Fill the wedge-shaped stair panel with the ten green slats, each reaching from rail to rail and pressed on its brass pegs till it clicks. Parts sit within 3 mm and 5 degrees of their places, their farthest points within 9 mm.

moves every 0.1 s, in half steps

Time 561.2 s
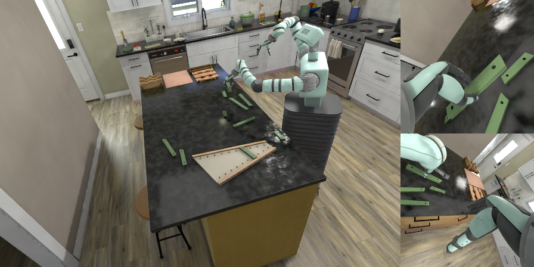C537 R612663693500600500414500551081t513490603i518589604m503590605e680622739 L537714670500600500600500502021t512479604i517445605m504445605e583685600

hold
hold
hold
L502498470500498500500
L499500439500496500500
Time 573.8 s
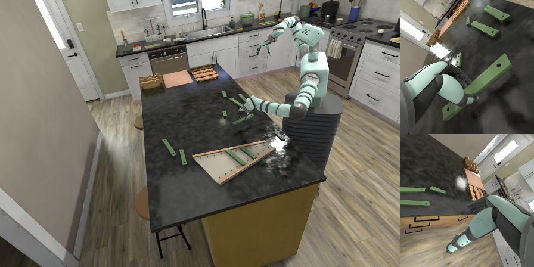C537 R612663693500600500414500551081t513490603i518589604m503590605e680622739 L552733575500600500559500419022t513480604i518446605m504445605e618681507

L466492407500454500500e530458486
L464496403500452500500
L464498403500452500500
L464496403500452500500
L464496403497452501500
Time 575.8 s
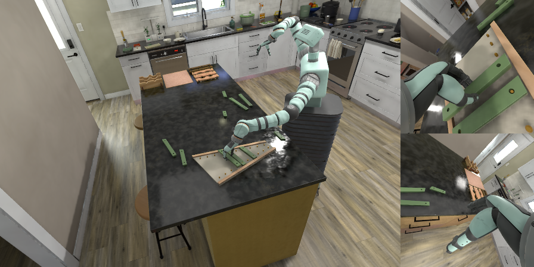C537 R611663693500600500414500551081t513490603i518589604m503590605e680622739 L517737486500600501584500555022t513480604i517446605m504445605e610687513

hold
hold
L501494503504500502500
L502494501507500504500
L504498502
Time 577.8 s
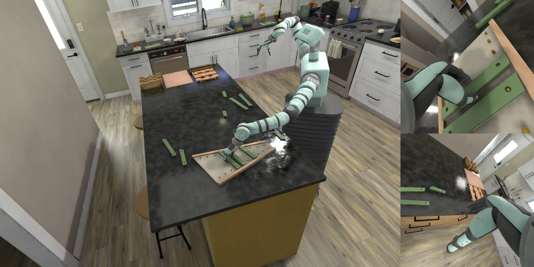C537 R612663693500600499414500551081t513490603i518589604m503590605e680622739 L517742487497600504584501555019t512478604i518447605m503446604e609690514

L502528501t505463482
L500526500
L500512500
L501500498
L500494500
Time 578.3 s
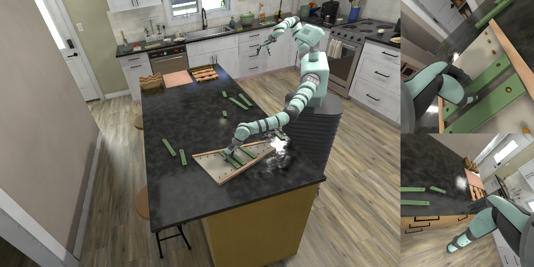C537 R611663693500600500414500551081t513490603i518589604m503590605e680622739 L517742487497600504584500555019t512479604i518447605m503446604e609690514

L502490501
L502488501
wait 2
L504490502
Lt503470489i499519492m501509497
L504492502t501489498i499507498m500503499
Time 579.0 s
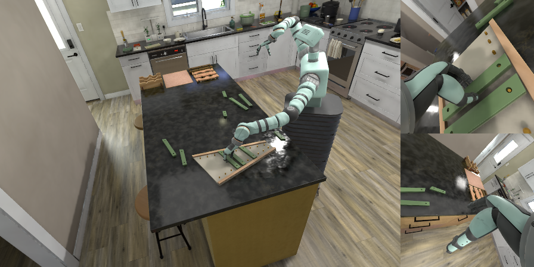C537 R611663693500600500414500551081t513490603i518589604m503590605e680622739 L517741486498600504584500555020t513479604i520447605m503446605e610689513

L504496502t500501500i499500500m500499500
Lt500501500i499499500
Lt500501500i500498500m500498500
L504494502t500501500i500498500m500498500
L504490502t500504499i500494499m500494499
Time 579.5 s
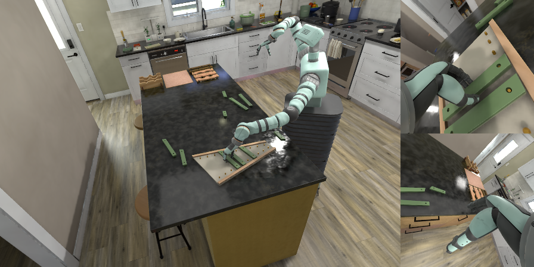C537 R611663693500600500414500551081t513490603i518589604m503590605e680622739 L517741487498600504584500555026t513482605i518444606m503443605e610689513

L504480502t500508500i499488500m500489500
L504472502t500506500i500490500m500491500
L507464513499508502500
L511458528497518501500
L519466552500532500500
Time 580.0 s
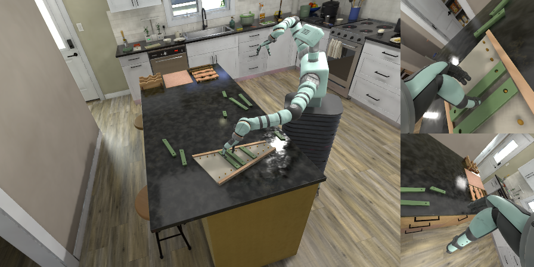C537 R611663693500600500414500551081t513490603i518589604m503590605e680622739 L518733491498600503589501546042t512489605i518433606m503434605e613685510

L527482576500542500500
L532492592500550500500t500499500
L534494602501556498500i499500500
L533496604501558498500
L533496604500558500500
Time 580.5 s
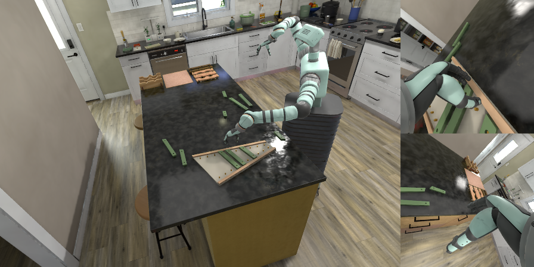C537 R612663693500600500414500551081t513490603i518589604m503590605e680622739 L526732517500600503600500499042t513488605i517433605m503434605e621678505

L535496605502558501500
L535496605502558501500
L535496605502558501500
L533496604503558499500
L533496604501558498500
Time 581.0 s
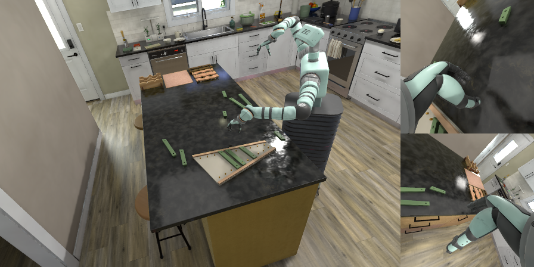C537 R612663693500600500414500551081t513490603i518589604m503590605e680622739 L535732545501600502585500447042t513488605i517433605m503434605e622681505

L534496607500558500500
L534496607502558501500
L534496607502558501500
L534496607500558500500
L532496606500556500500
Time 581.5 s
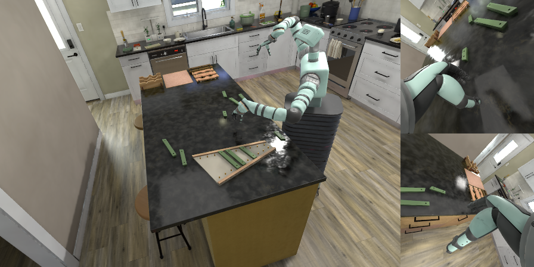C537 R611663693500600500414500551081t513490603i518589604m503590605e680622739 L543732573502600501546500411042t513488605i517433605m503434605e613691511

L533496604502556501500
L535496605502558501500
L535496605502558501500
L534496602500556500500
L534496602500556500500
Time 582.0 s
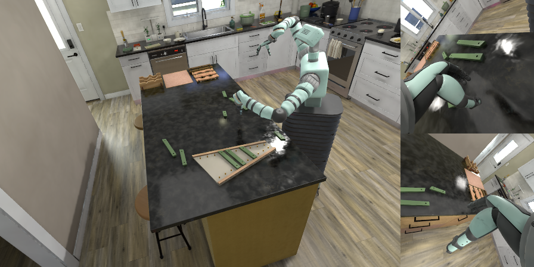C537 R611663693500600500414500551081t513490603i518589604m503590605e680622739 L552732601502600500493500400042t513488605i517433605m503434605e599699526

L534496602502556501500
L534496602502556501500
L534496602502556501500
L534496602502556501500
L534496602501554503500
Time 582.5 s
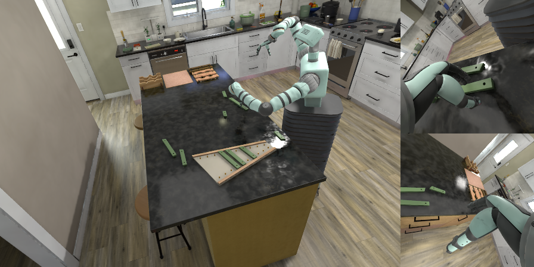C537 R611663693500600500414500551081t513490603i518589604m503590605e680622739 L560732630501600500442501418042t513488605i517433605m503434605e586702552

L534496602501554503500
L534496602500556500500
L532496597500554500500
L530500591502550501500
L528508577502544501500
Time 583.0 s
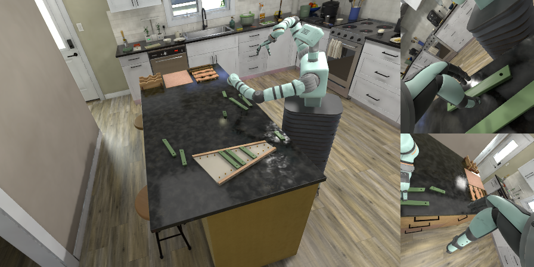C537 R612663693500600500414500551081t513490603i518589604m503590605e680622739 L568733657502600500410501457042t513488605i517433605m503434605e582697585

L522518558501536503500
L512526533501524503500
L505530512502512501500
L501518498502504501500
hold
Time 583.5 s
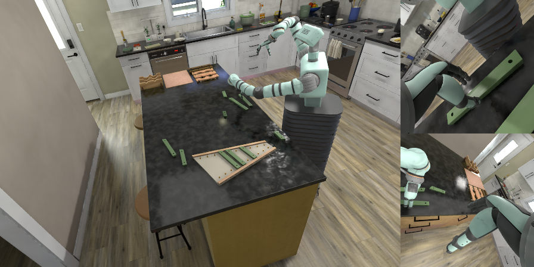C537 R612663693500600500414500551081t513490603i518589604m503590605e680622739 L570739663501600500404501472042t513488605i517433605m503434605e586697599

L502498496
hold
L502498496t500497500i500503500m500502500
L501508494t500495500i500505500m500505500
L501520494499500502500t500495500i500505500
L501522494t500495500i500505500m500505500
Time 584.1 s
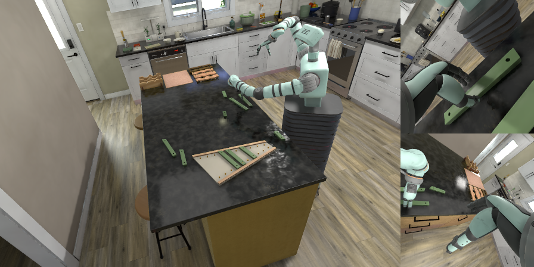C537 R612663693500600500414500551081t513490603i518589604m503590605e680622739 L570742663500600500404500472034t513484605i517437606m503437605e586699599

L502516496t500495500i500506500m500504500
Lt500496500i500506500m500504500
Lt500496500i500506500m500504500
Lt500495500i500506500m500504501
L502498496t500500499i500501500m500504501
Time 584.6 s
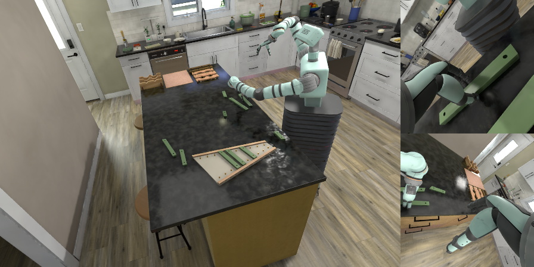C537 R612663693500600500414500551081t513490603i518589604m503590605e680622739 L570744663500600500404500472023t513480605i517444606m503443605e587700599

Lt500498499i500503499m501500500
L501494498t500494499i500505499m501501499
L501478498t501489498i500507498m500501498
L504458497t501486497i500509498m500503499
L502438496
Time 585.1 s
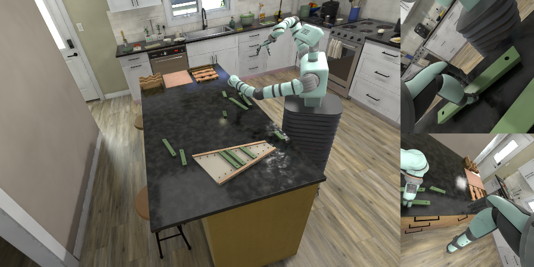C537 R611663693500600500414500551081t513490603i518589604m503590605e680622739 L570740663500600500404500472022t513479605i518445606m503444605e586698598

L502422496m500504499
L503412499
L503410499t502488497
L502420496
L502436496
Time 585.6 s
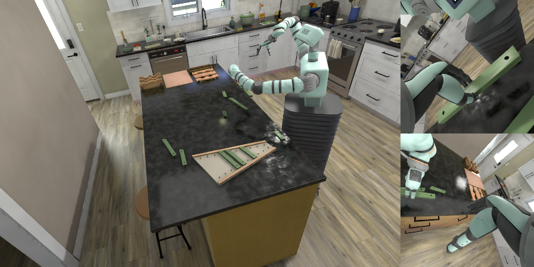C537 R612663693500600500414500551081t513490603i518589604m503590605e680622739 L570718662500600500404500472021t513479604i518445606m503444605e583685597

L501462498
hold
L504496497
hold
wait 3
L502498496
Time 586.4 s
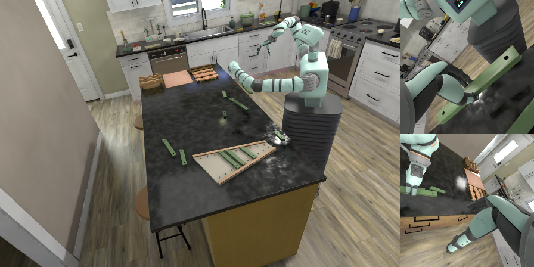C537 R612663693500600500414500551081t513490603i518589604m503590605e680622739 L570714662500600500404500472021t513479604i518445606m503444605e582683597

L501498494
hold
hold
hold
B498502497
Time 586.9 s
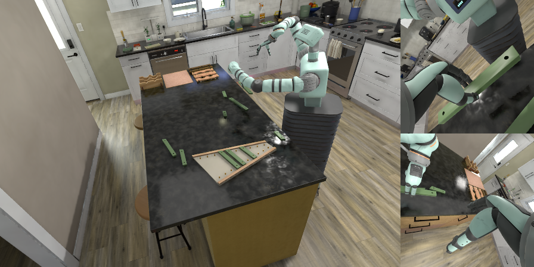C537 R612663693500600500414500551081t513490603i518589604m503590605e680622739 L570714662500600500404500472021t513479604i518445606m503444605e582683597

B493509487
L504496496 B485518472
B478528458
B473536447
B468542438
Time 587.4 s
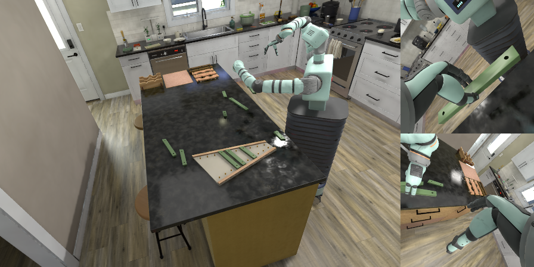C537 R628663687499600500423500563081t513490603i518589604m503590605e698621724 L582714662500600500401500486021t513479604i518445606m503444605e583683595

B465546432
B464549429
B464549429
B466546432
B469542438
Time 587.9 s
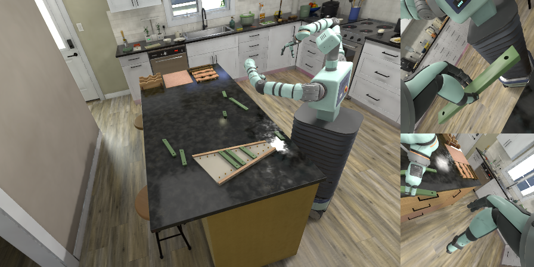C537 R653663668499600500442500581081t513490603i518589604m503590605e732622687 L603714656500600500401500512021t513479604i518445606m503444605e587683593

B473536447
B478528458
B485518472
B493509486
hold
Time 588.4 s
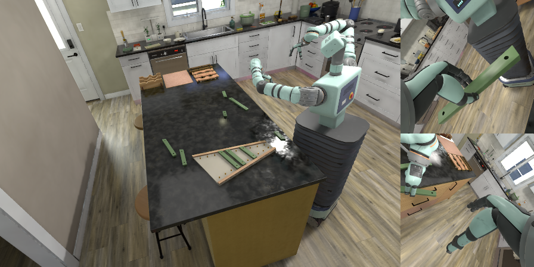C537 R662663658500600500452500588081t513490603i518589604m503590605e745622664 L611714652500600500403500524021t513479604i518445606m503444605e589683591

hold
hold
hold
hold
hold
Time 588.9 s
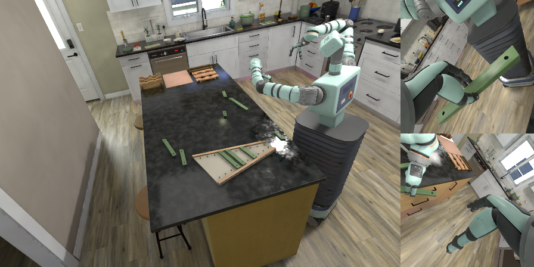C537 R663663659499600500452500587081t513490603i518589604m503590605e745622664 L611714653500600500403500524021t513479604i518445606m503444605e588683591

hold
hold
hold
L488500476500492500500
L472500452500482500500
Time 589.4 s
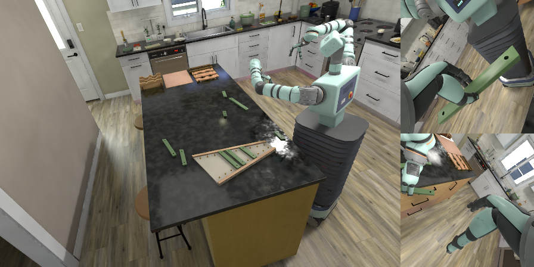C537 R663663660499600500452500587081t513490603i518589604m503590605e745622664 L609715650500600500402500519021t513479604i518445606m503444605e586684589

L463502436500470500500
L456504428500460500500
L448504420501450498500
L445506414501444498500
L444508411498442499500
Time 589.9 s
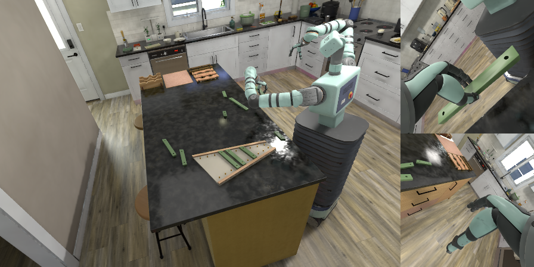C537 R662663659500600500452500587081t513490603i518589604m503590605e745622664 L596717630500600501403500476021t513478604i518445606m503444605e570691561

L445506409498440499500
L445506409498442499500
L444506411499442497500
L446506412500442500500e505492370
L446506412500442500500
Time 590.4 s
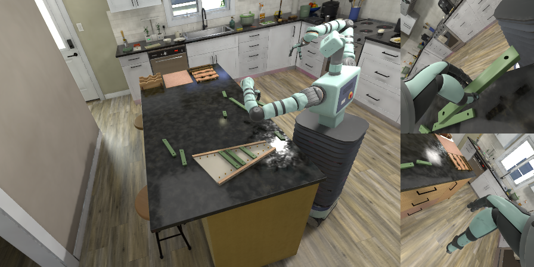C537 R662663659500600500452500587081t513490603i518589604m503590605e745622664 L580719605500600501431500428021t513478604i518445606m503444605e566691523

L446506412498442499500
L446508412498442499500
L444508411498442499500
L446506412498442499500
L456506424500450500500e550420431
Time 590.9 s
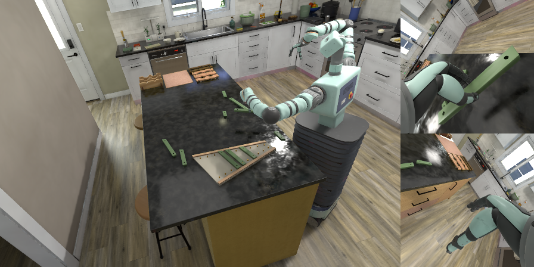C537 R662663659500600500452500587081t513490603i518589604m503590605e745622664 L565721582500600501479501402021t513478604i518445606m503444605e577674492

L463506436499458502500e541476445
L463506436497458501500e538520447
L455506426498452499500
L448506413498444499500
L444506407500440500500
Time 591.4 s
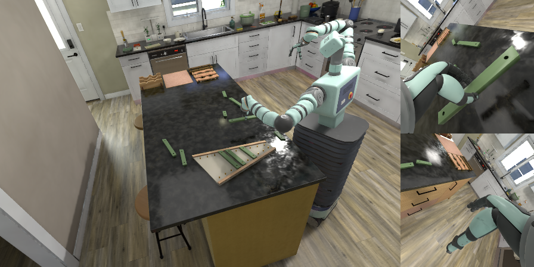C537 R662663659500600500452500587081t513490603i518589604m503590605e745622664 L552723562501600501524501403021t513478604i518445606m503444605e589678476

L446508408499440502500t502489498i499510497
L448508409497440501500
L447508410498440499500
L445508409498440499500
L445508409497440501500
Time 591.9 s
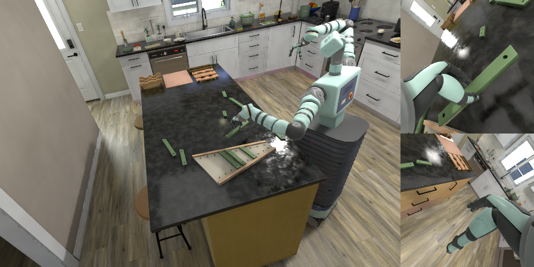C537 R662663659500600500452500587081t513490603i518589604m503590605e744622664 L536726538500600501572500430021t514479605i517445606m503445605e600683467

L448510409497440501500
L448510409500438500500
L446508408500438500500
L446508408498440499500
L447508410498440499500
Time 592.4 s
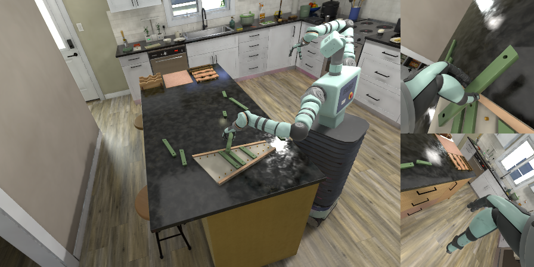C537 R662663659500600500452500587081t513490603i518589604m503590605e744622664 L521728514501600501598500479021t514479605i517445606m503445605e603683465

L447508410497440501500
L448510409497440501500
L449510409500440500500t500488497i500509497
L450510412500442500500
L454510418498446499500
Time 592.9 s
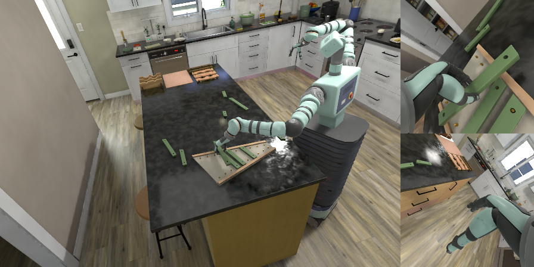C537 R662663659500600500452500587081t513490603i518589604m503590605e745622664 L505731490500600501595499533021t513479605i517446606m503445605e597680468

L460508428497452501500
L467504441497462501500
L477502453498474499500
L485502463498486499500
L495500479
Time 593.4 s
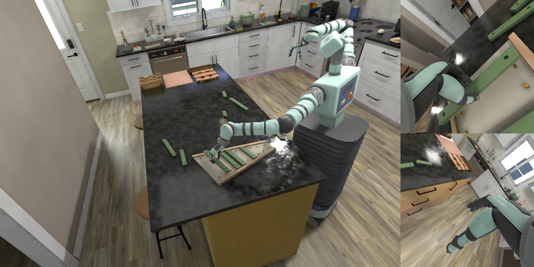C537 R662663659500600500452500587081t513490603i518589604m503590605e745622664 L497732477500600500584500555021t513479605i517446605m503445605e590678475

L501498494499498502500
hold
hold
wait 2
L506496501
L507496504
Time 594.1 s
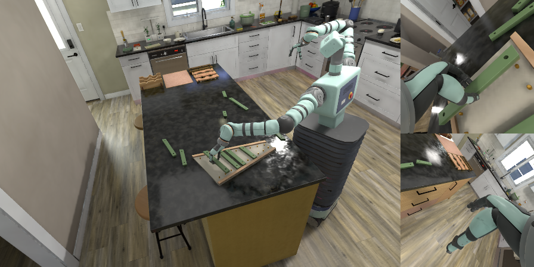C537 R662663659500600500452500587081t513490603i518589604m503590605e745622664 L497732477500600500583500555021t513479605i517446605m503445605e590678475

hold
hold
hold
L501506503
L501518507500502500500
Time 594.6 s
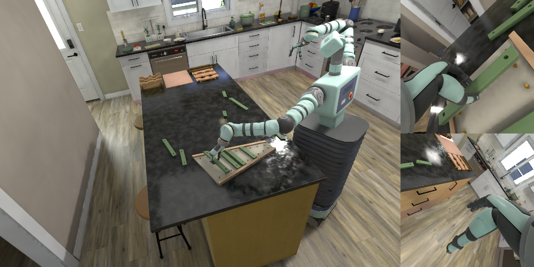C537 R662663659500600500452500587081t513490603i518589604m503590605e745622664 L497734478500600500583500555021t513479605i517446605m503445605e590678475

L500520509
L501514507
L503506504
hold
hold
hold
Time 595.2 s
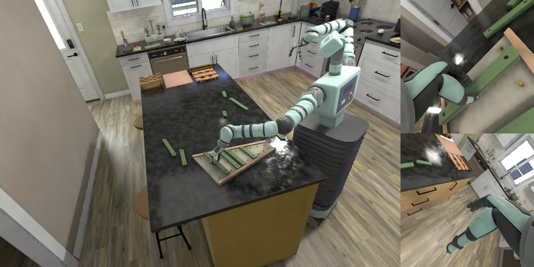C537 R662663659500600500452500587081t513490603i518589604m503590605e745622664 L497738479500600500584500555021t513479605i517446605m503445605e589680476

hold
hold
L503494499
hold
L503494499
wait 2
L502496501502500501500
L502498501504502502500
L503502499504502502500
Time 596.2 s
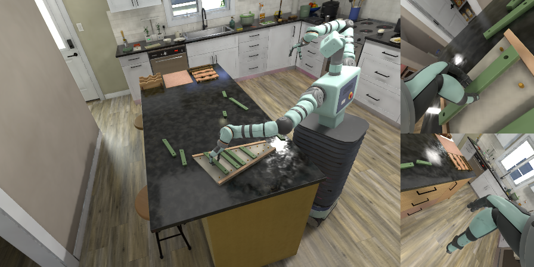C537 R662663659500600500452500587081t513490603i518589604m503590605e745622664 L497738479499600501584500554021t513479605i517446605m503445605e589681476

L503504499
L503506499
L503506499
L503502499
L504498500
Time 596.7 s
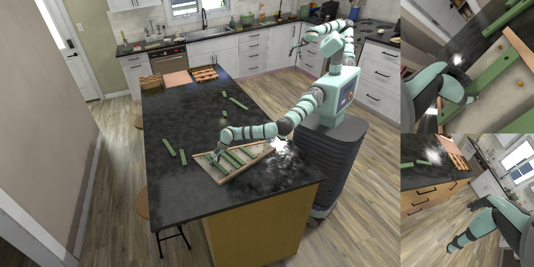C537 R662663659500600500452500587081t513490603i518589604m503590605e745622664 L496740479499600502584500554021t513479605i517446605m503445605e589682476

hold
hold
L503504499t501483495i500510497m500504498
L503510499t502472489i499518493m500508496
L502512501t504461481i499525489m501512495
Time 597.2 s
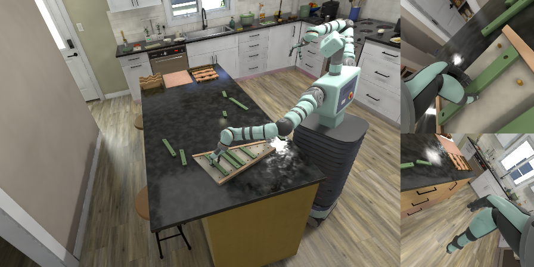C537 R662663659500600500452500587081t513490603i518589604m503590605e745622664 L497741479499600502584500554020t513478605i517446605m503445604e589683476

L503518499i499526488
L503522499t505462481m501512495
L501528498i499527488
L501528498
L501524498
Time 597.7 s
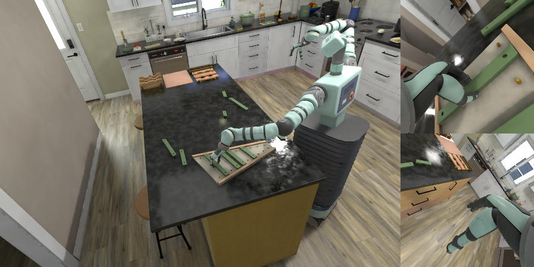C537 R663663659499600500452500587081t513490603i518589604m503590605e744622664 L497742480498600502584501554019t513476604i518445606m504444604e588684477

L499512497
L499500497e501486498
L501492498
L501488498
hold
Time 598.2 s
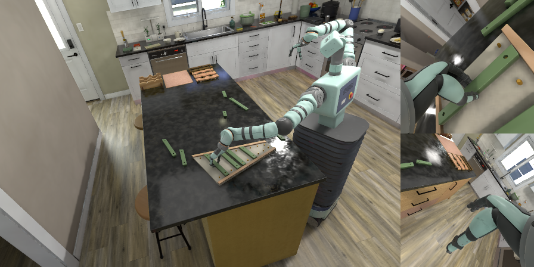C537 R662663659500600500452500587081t513490603i518589604m503590605e744622664 L497741479499600502584499554019t513478605i518446606m504445604e589682476

hold
hold
L502494501t502479493i499514495m500506498
L502496501t500501500i500501500m500501500
Li500499500m500499500
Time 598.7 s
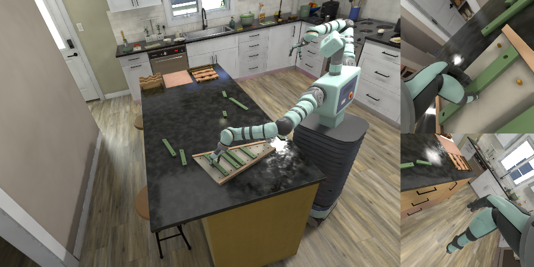C537 R662663659500600500452500587081t513490603i518589604m503590605e745622664 L497741479499600502584500554021t513479605i518445606m504445605e589682476

Lt500501500i500499500m500498500
L504494500t500501500i500498500m500498500
L504490500t500502500i500497500m500497500
L503482499t500507499i500491499m500492500
L504472502t500508499i500490499m500490500
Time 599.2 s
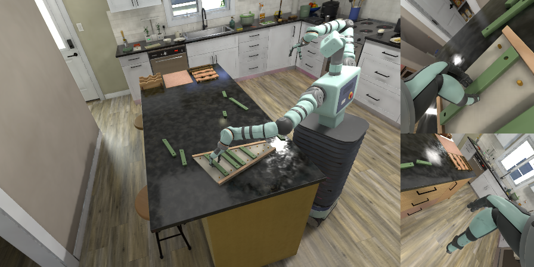C537 R662663659500600500452500587081t513490603i518589604m503590605e745622664 L497740479499600502584500554030t513483605i518441606m504440605e589681476

L504462513m500493500
L506458528t500503500i500497500
L511468557
L514482583
L516490598500502500500t500499500
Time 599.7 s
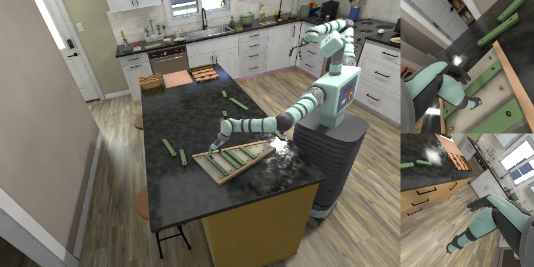C537 R662663659500600500452500587081t513490603i518589604m503590605e745622664 L498733491499600502584500554043t513489604i518434605m504433605e588675478

L517494605
L518496607
L518496603501502498500
L518494601
L520494602500502500500
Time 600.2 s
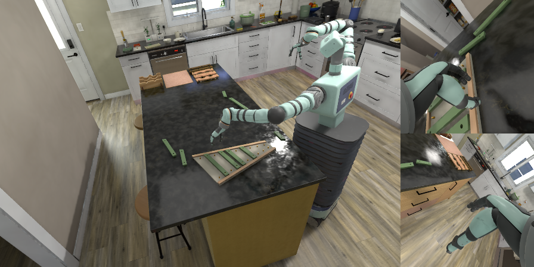C537 R662663659500600500452500587081t513490603i518589604m503590605e745622664 L502732520499600501585500553042t513488604i518434605m504433605e581671487

L521496605
L521496605
L525494607502502501500
L527494606500504500500
L528494604
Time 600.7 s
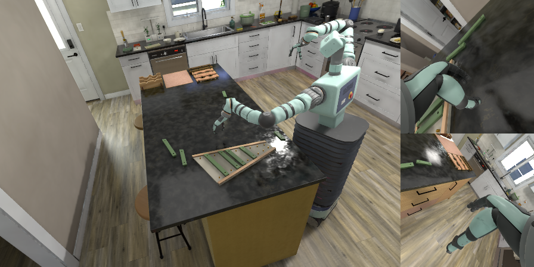C537 R662663659500600500452500587081t513490603i518589604m503590605e745622664 L508732548499600500586501552042t513488604i518434605m504433605e573686499

L531496603
L535496600502502501500
L535496599
L538496598501502498500
L540496599
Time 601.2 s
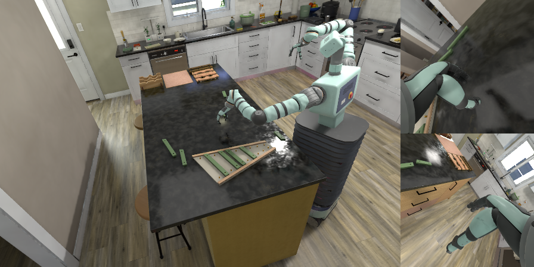C537 R662663659500600500452500587081t513490603i518589604m503590605e745622664 L516732576500600501586500550042t513488604i518434605m504433605e567694519

L543496598500502500500
L543496596
L546496595e505518588
L549496594500502500500
L550496592e509494585
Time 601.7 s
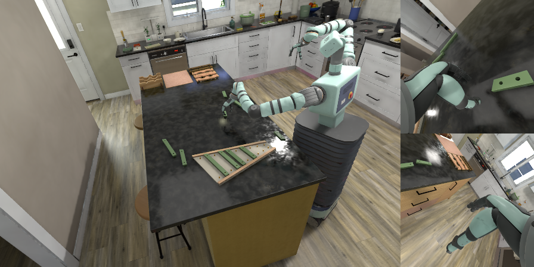C537 R662663659500600500452500587081t513490603i518589604m503590605e745622664 L528732603500600500587500549042t513488604i518434605m504433605e567698543

L552496593500502500500e508470582
L552496591e514464583
L553496590502502501500e520468584
L553496590e530480587
L553496590501502498500
